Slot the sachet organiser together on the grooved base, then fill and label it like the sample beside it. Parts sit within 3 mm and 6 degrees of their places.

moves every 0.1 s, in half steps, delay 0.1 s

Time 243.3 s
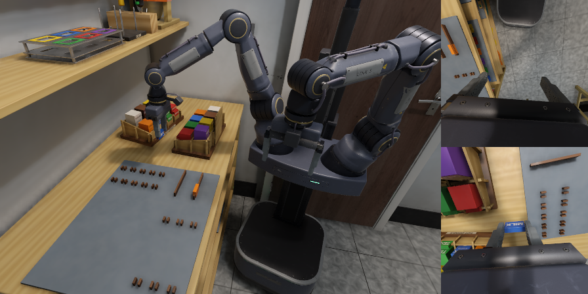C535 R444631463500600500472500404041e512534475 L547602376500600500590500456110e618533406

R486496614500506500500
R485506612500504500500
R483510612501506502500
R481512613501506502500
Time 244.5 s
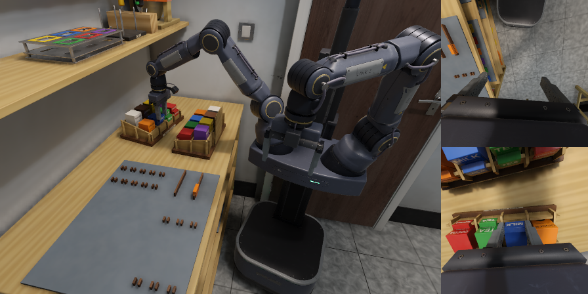C535 R434644511500600500464500407041e495545481 L547602376500600500590500456110e618533406

R502506499
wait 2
R502498501
R502502501
R502506501
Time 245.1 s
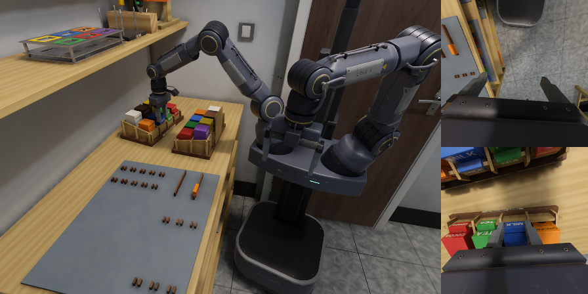C535 R434645511500600500464500407041e494546481 L547602376500600500590500456110e618533406

R502510499
R502510499
R502510501
R502508501
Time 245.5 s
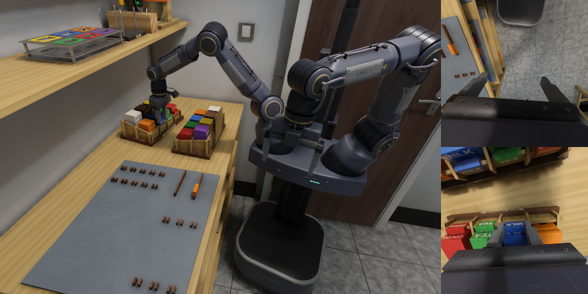C535 R434647511500600500464500407041e493547481 L547602376500600500590500456110e618533406

R504508501
R504508499e492510492
R502510501
hold
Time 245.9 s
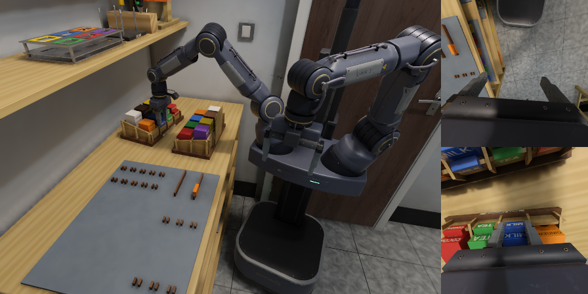C535 R435650511500600500464500407041e492548480 L547602376500600500590500456110e618533406

R502502501500500500500
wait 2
R502500501500500500510
R502500501500500500507
hold
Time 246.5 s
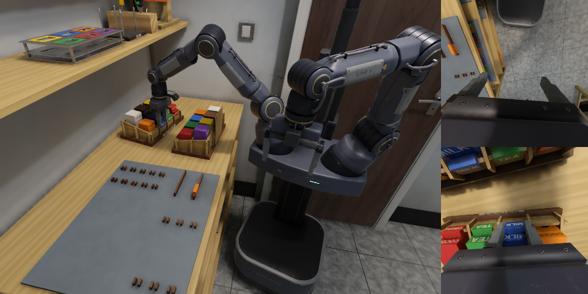C535 R434650511500600500464500407041e492548480 L547602376500600500590500456110e618533406

hold
hold
hold
R502484499
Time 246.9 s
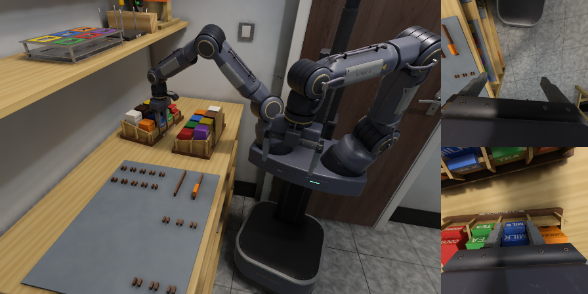C535 R434651511500600500464500407048e492548480 L547602376500600500590500456110e618533406

R502458499
R503436495
R503430489
R505440465501498502504
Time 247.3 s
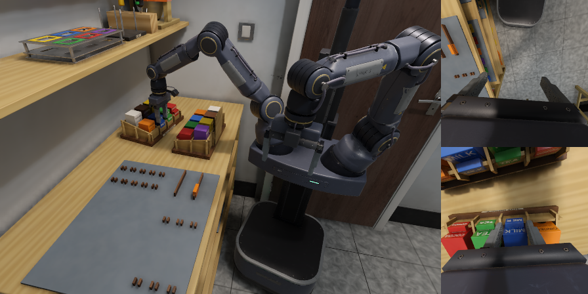C535 R434642510500600500464500407048e497544480 L547602376500600500590500456110e618533406

R509458433501496504500
R516472408501496504500
R523478396501496504500
R531478392502494506500
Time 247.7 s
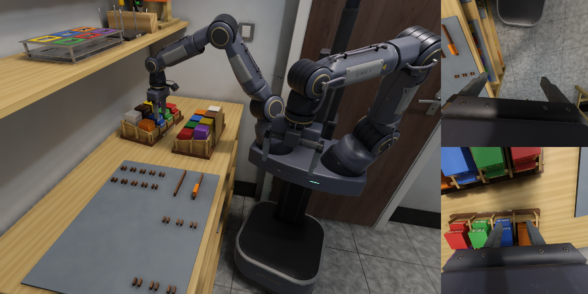C535 R437633493497600501467500406052e506537478 L547602376500600500590500456110e618533406

R538478390502494506500
R546482396502496506500
R550486395502496506500
R555496400502494506500
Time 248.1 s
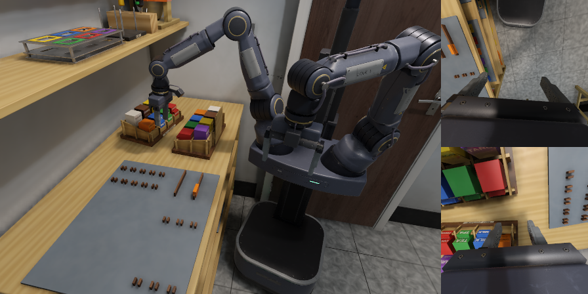C535 R444630474493600502470500405052e517531481 L547602376500600500590500456110e618533406

R560506401502494506500
R562518402502494506500
R561526406499496504500
R564532408499496504500
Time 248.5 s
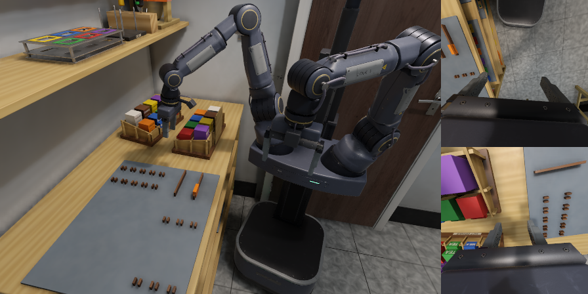C535 R456632453489599504474501403052e520530481 L547602376500600500590500456110e618533406

R564532410502496506500
R564532410502494506500
R564532408500494506500
R564534408500494506500
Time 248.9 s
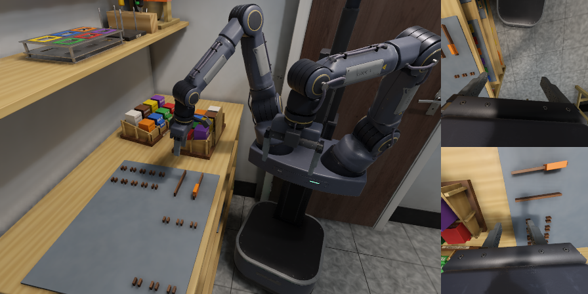C535 R469639434485599504477500403052e521530471 L547602376500600500590500456110e618533407

R562532408502496506500
R555532414501496504500
R547528423499496504500
R536528440499496504500
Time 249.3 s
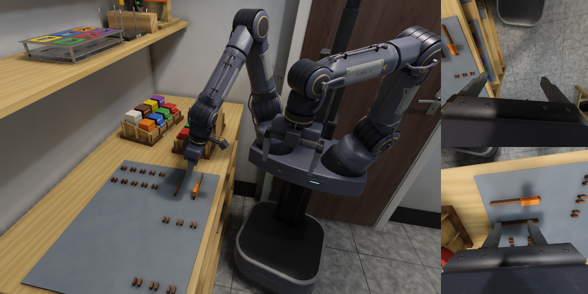C535 R481647416481598504480501402052e525533455 L547602376500600500590500456110e618533407

R522530461
R510524483
hold
hold
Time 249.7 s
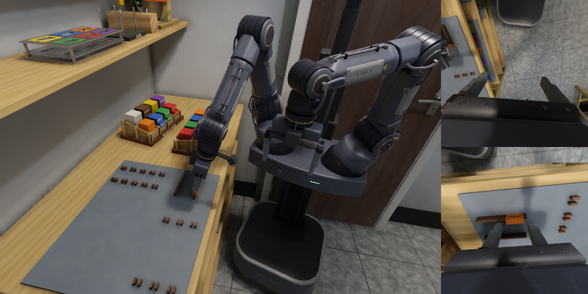C535 R485652408479598504482500402052e526535448 L547602376500600500590500456110e618533407

hold
hold
R502512501
R502524501
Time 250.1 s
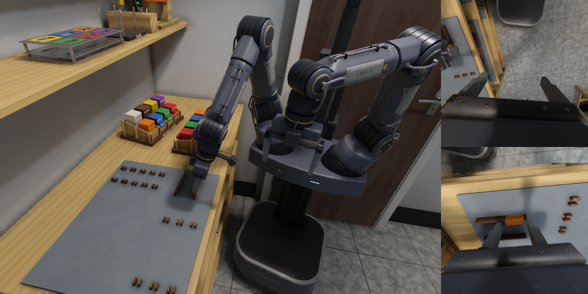C535 R485652408479598504482500402052e526535448 L547602376500600500590500456110e618533407

R502528501
R501522502500500500495
R501514502
R502506501500500500495
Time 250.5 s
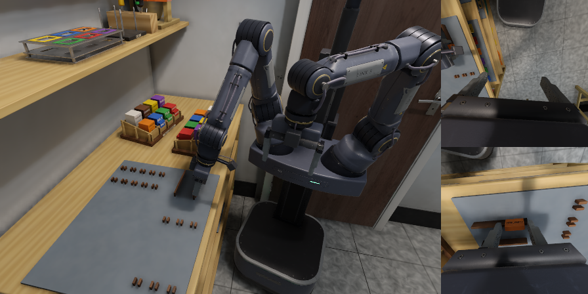C535 R485658408479598504482500402052e525538444 L547602376500600500590500456110e618533407

R502500499500500500495
hold
hold
R502498501498500501495
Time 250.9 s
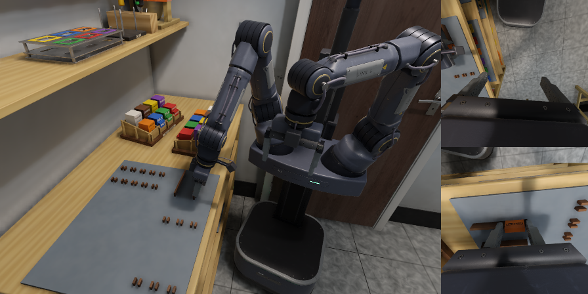C535 R485658408480598504482500402047e525538443 L547602376500600500590500456110e618533407

R502498501498500501495
hold
R502498501500500500495
R502498501500500500495
R502498501500500500504
hold
R500496500
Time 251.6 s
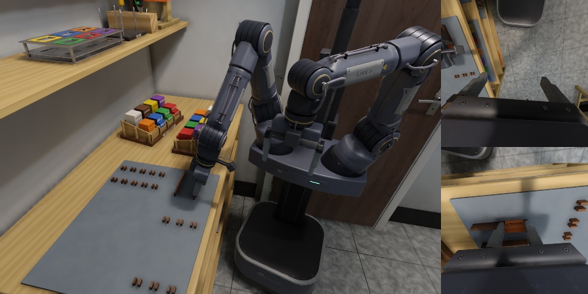C535 R485658408480598504482500402041e525538444 L547602376500600500590500456110e618533407

R501478502
R501460504
R494448514
R481450530
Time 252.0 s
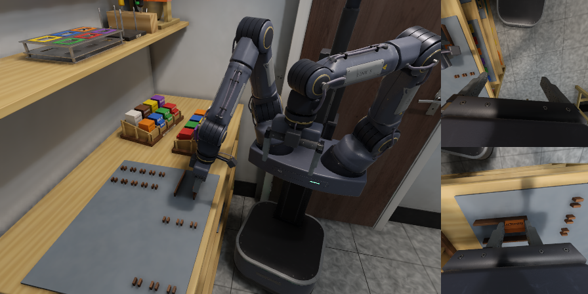C535 R484650410480598503482499402041e526535449 L547602376500600500590500456110e618533407

R461460556500504500500
R445476577502506499500
R431480589502506499500
R429482588501506502500
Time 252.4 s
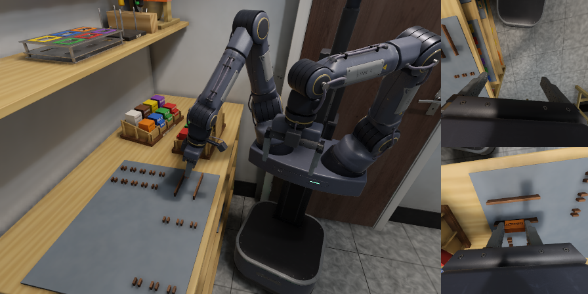C535 R473645423480598504479500402041e522532461 L547602376500600500590500456110e618533407

R426480587501506502500
R426480587500506500500
R424480587500506500500
R425480589501506502500
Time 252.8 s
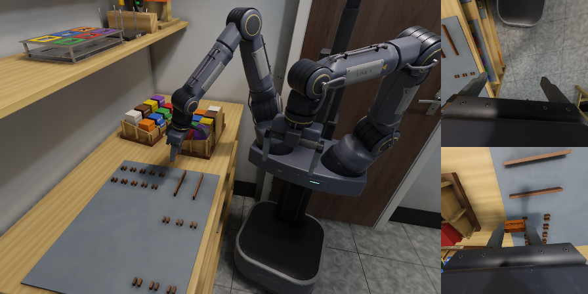C535 R457642441480598505474500403041e518532471 L547602376500600500590500456110e618533407

R429480588501506502500
R432478591500506500500
R436480592500506500500
R439480596501506502500
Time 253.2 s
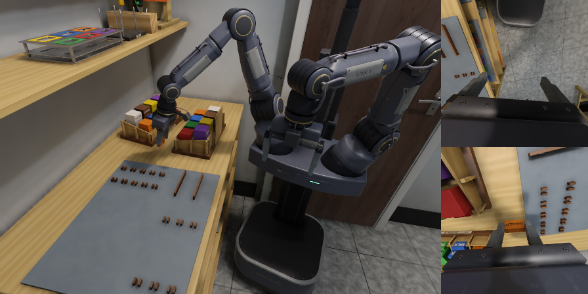C535 R443638460481598506470500404041e514533475 L547602376500600500590500456110e618533406

R445480602501506502500
R454478604
R462480604500504500500
R469482600500506500500
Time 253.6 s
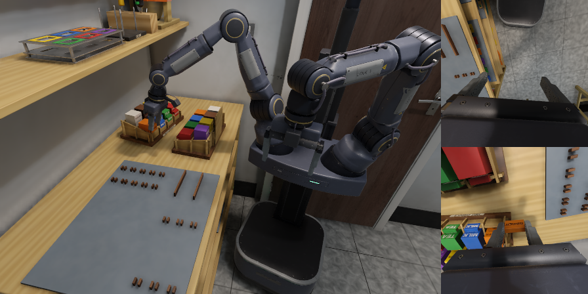C535 R432634481480598506467499406041e510535479 L547602376500600500590500456110e618533406

R482492586
R489504567502504501500
R497530540
R500552516
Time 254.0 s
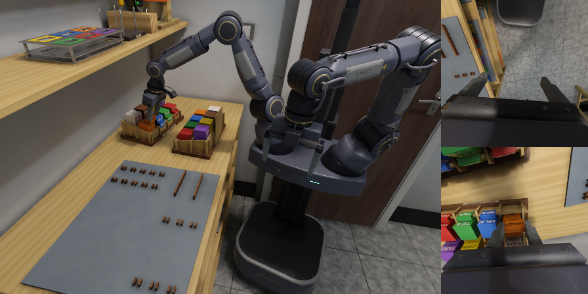C535 R428636495481598508464500407041e506537480 L547602376500600500590500456110e618533406

R502554506
R502540501
R504520501
hold
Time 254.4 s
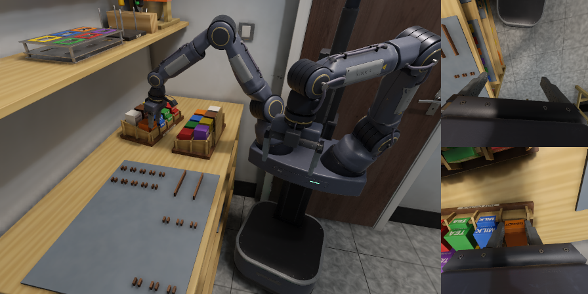C535 R428645495480598508464500407041e501540478 L547602376500600500590500456110e618533406

hold
R502498499
hold
R502502499
R504504501
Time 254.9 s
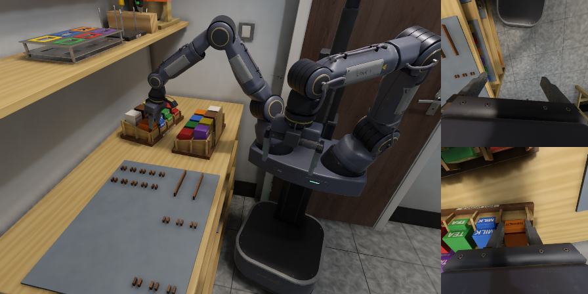C535 R428645495480598508464500407041e501540478 L547602376500600500590500456110e618533406

R504508501
R502508501
R502508499
R502508499
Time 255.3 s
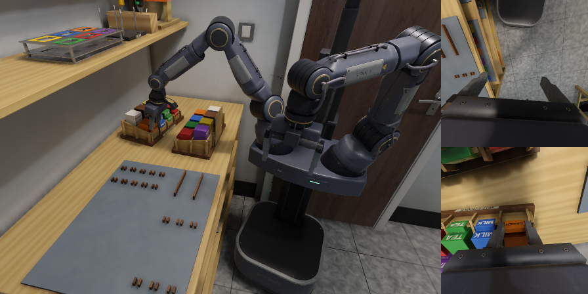C535 R428647495481598508464500407041e500541478 L547602376500600500590500456110e618533406

R502510501
R502510501
R502508501
R502508499
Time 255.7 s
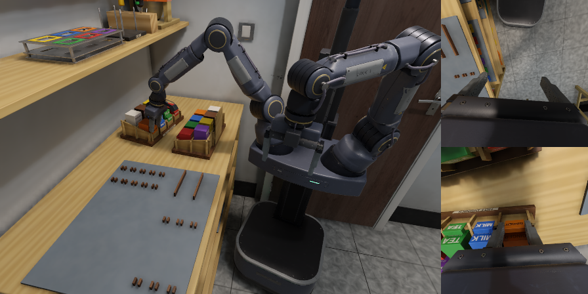C535 R428650495481598508464500407041e499542478 L547602376500600500590500456110e618533406

hold
hold
hold
R502500501500500500510
R502500501500500500507
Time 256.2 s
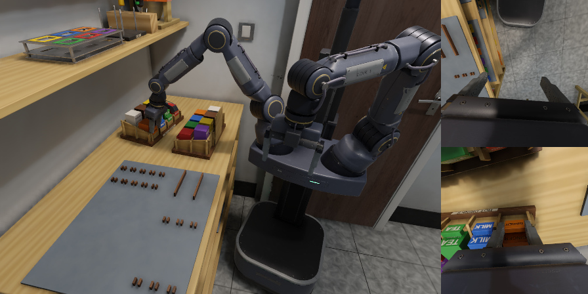C535 R428650495480598508464500407041e499542478 L547602376500600500590500456110e618533406

hold
hold
R502492501
R502474501
